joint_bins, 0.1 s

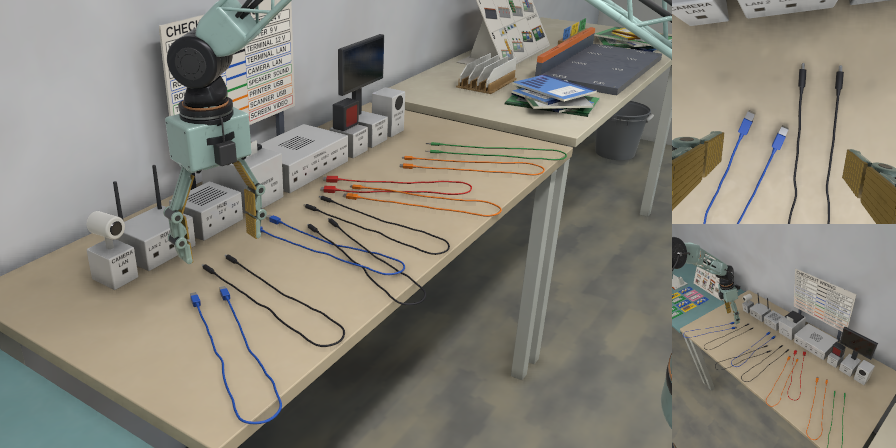R joints -25 53 79 0 48 39, 865 388 916, -1 -1 -100, -24 -97 1, 130. Torso joints 162. Base. Camera -14 1186 1567, 54 -70 -47, -80 -61 -1

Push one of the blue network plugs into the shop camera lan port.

126 132 122 130 130 141 131 128 128 128 128
